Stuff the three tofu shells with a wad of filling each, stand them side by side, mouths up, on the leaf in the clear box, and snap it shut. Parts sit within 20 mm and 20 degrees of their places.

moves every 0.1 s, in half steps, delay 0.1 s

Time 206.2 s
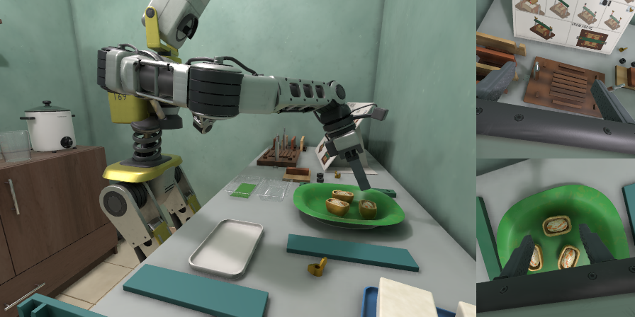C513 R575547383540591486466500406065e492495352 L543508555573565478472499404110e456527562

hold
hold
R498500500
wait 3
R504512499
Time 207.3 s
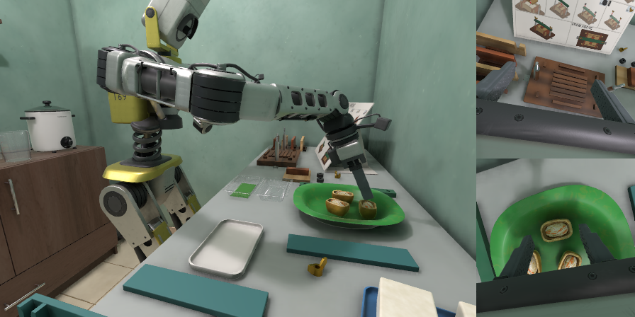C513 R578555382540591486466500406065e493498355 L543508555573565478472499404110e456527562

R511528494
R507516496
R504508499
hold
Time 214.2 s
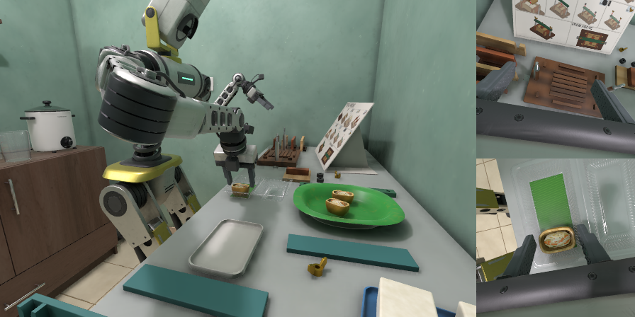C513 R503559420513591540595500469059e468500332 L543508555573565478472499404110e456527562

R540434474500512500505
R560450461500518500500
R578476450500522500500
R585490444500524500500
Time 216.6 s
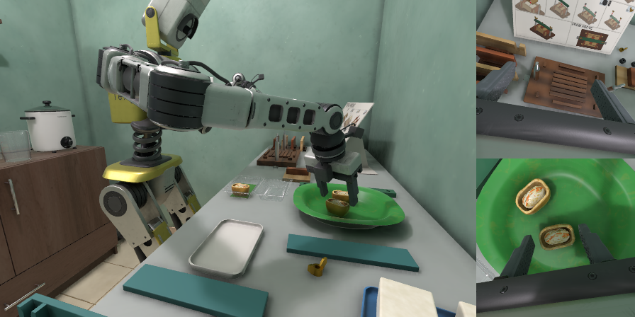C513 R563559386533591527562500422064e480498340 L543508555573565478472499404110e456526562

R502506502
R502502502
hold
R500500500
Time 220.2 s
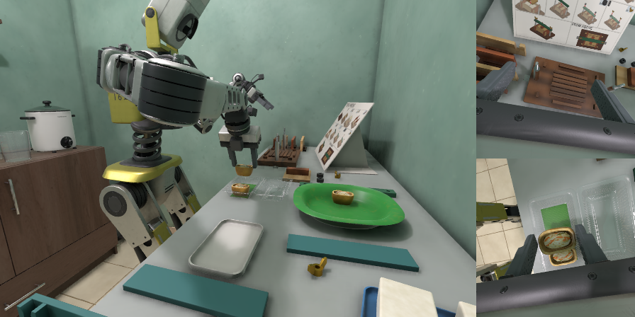C513 R506550430513591540595500468055e478497338 L543508555573565478472499404110e456527562

R501552504500498500500
R500544502
R500530500
R500518500
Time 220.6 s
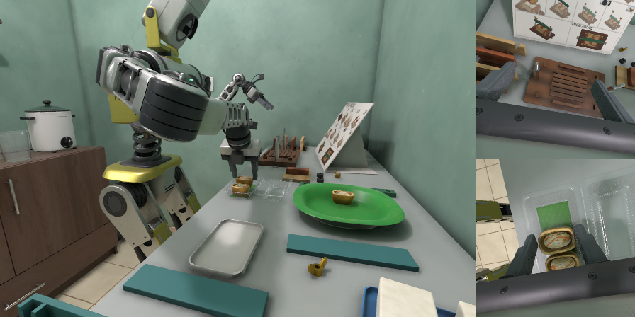C513 R506558430513591540595500469055e478502339 L543508555573565478472499404110e456527562

R500510500500500500504
R500504500
hold
hold
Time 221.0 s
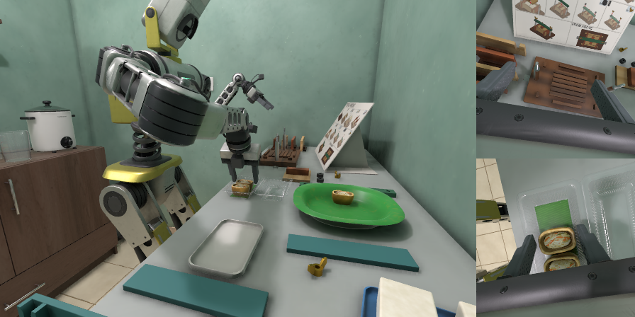C513 R506560430513591540595500469059e477503339 L543508555573565478472499404110e456527562

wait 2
R500482500
R504460497
R524440487
R546434476498502500506
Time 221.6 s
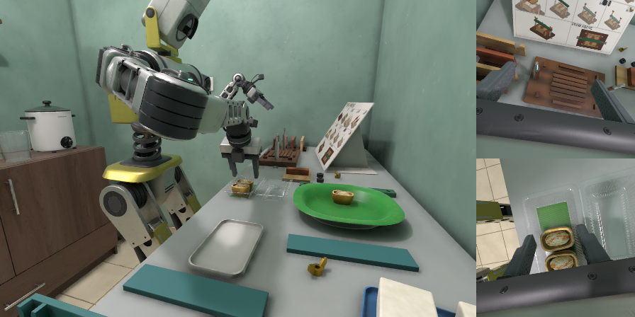C513 R508552429513590541595500469059e478499338 L543508555573565478472499404110e456527562

R572452463
R589476453500502500500
R596490448e504484499
R596494448e512490508
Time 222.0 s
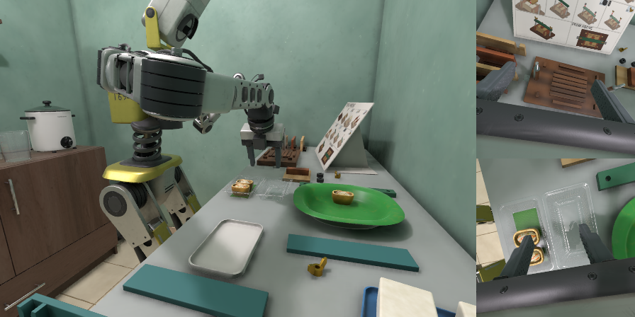C513 R527545419513591540595500468065e479493338 L543508555573565478472499404110e456527562

R596498450500502500500e517496513
R596504450e522498518
R598506450
R598506448500502498500
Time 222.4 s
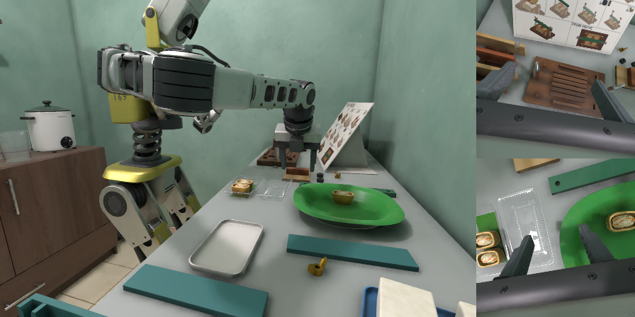C513 R545546409513591540594501467065e482493340 L543508555573565478472499404110e456527562

R596510448
R588512452
R568510464498502500500
R546506474
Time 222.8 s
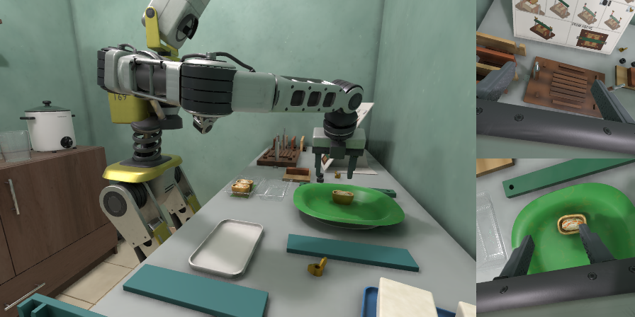C513 R567548398513591540594501466065e492494351 L543508555573565478472499404110e456527563

R524502487
R507502494500502498500
hold
hold
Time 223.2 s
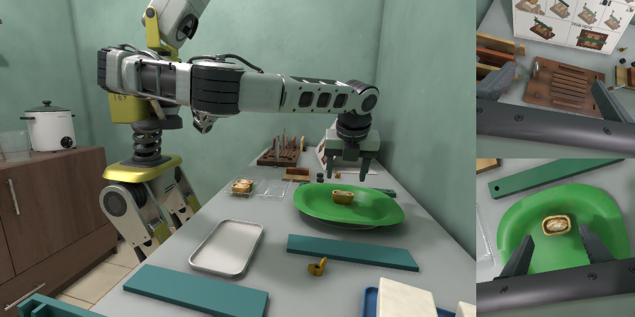C513 R570548396514591540594500466065e493494353 L543508555573565478472499404110e456527563

hold
hold
R501510506500502500500
R504524511500504500500
R508540519500504500500
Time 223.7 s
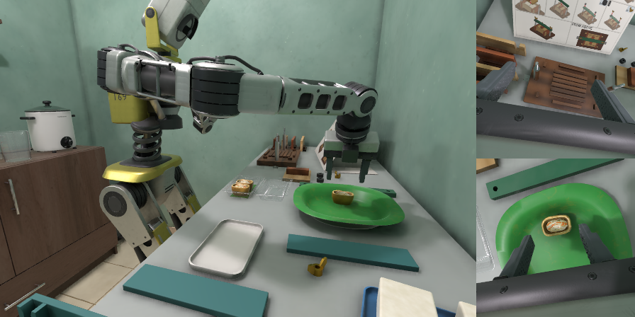C513 R570550397515591539593500464065e493494353 L543508555573565478472499404110e456527563

R508550521500504500500
R506544517500504500500
R505528513
R504516507
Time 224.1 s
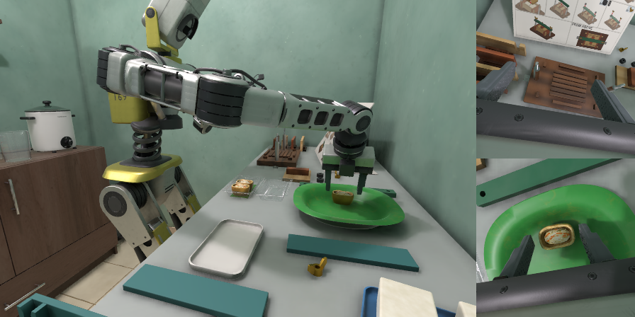C513 R571559401516591539592500462065e495499357 L543508555573565478472499404110e456527563

R503508504
hold
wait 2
R500500500500500500490
hold
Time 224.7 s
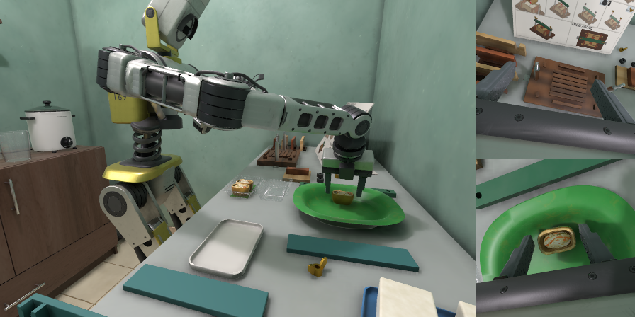C513 R572560402516591539592500462065e495500358 L543508555573565478472499404110e456527563

hold
hold
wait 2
R500480500
R496458503
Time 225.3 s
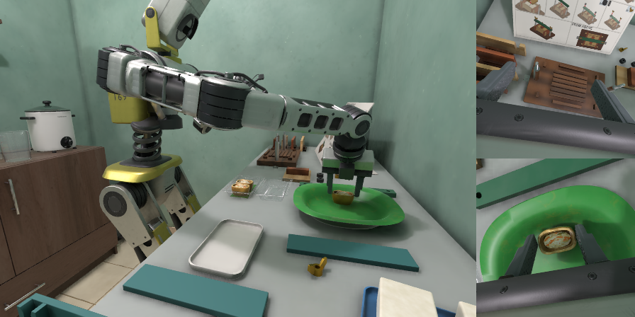C513 R572560402516591539592500462055e495499358 L543508555573565478472499404110e456527563

R481432508
R463422518
R435440532500498500500
R411470545500496500500
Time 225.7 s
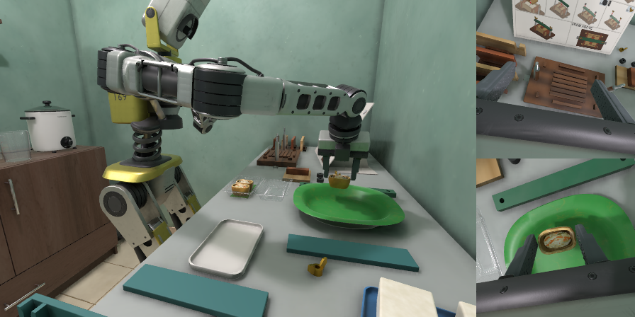C513 R566545405516591539592500462055e491493350 L543508555573565478472499404110e456527563

R402490549500496500500
R400496549500496502500
R398502549500496502500e477494476
R398506551500496502500
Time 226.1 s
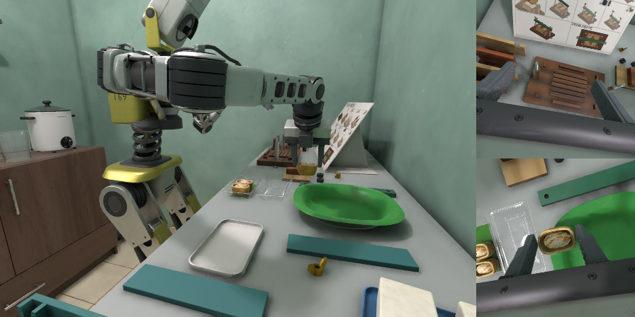C513 R544543415515591539593500464055e484491342 L543508555573565478472499404110e456527563

R400508551500496502500
R400510549500496502500
R400510549500496500500
R405512546500496500500
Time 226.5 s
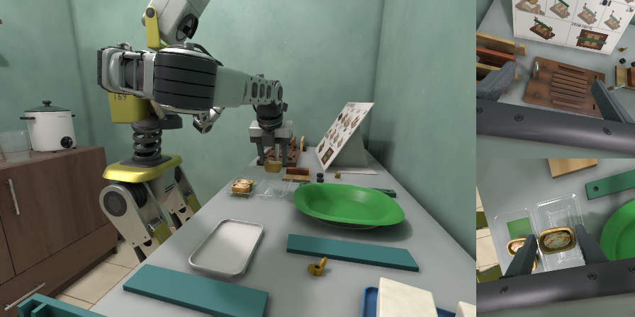C513 R522545426514591539594500467055e482493340 L543508555573565478472499404110e456527562

R426510536
R452506524500498502500
R476504513
hold
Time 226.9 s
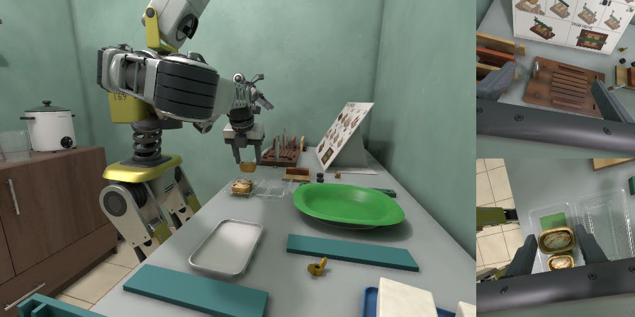C513 R508547433513591539595500469055e483495342 L543508555573565478472499404110e456527562

R500500500
hold
R502500502
R505506513e512498510
R509518527
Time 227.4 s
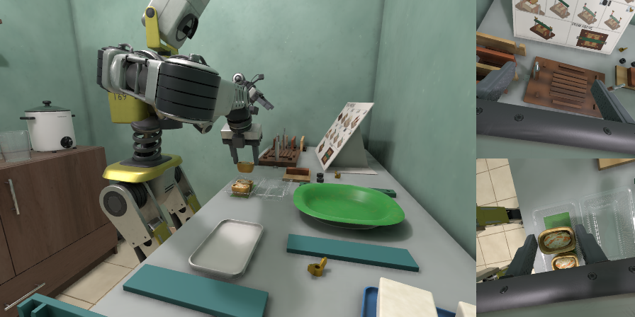C513 R507547434513591540595500469055e484495343 L543508555573565478472499404110e456527562

R510540529
R507556523
R505550513502500500500
R503534504
